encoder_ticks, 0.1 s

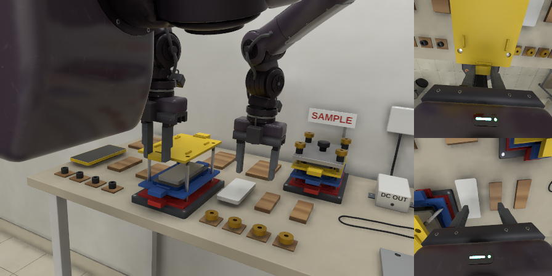R joints 107 29 -126 97 -61 12 -24, 494 -156 75, 0 0 -100, 0 -100 0, 67. L joints 110 13 -109 121 -67 9 17, 325 4 131, 0 0 -100, 0 -100 0, 33. Torso joints 742. Base. Camera -201 -371 354, 86 43 -28, 46 -89 6
3267,2381,613,3152,1354,2179,1772,67,3300,2193,808,3428,1280,2153,2245,33,742,0,0,2048

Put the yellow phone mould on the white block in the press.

3268,2382,613,3153,1354,2179,1772,67,3292,2190,801,3427,1283,2140,2245,0,742,0,0,2048
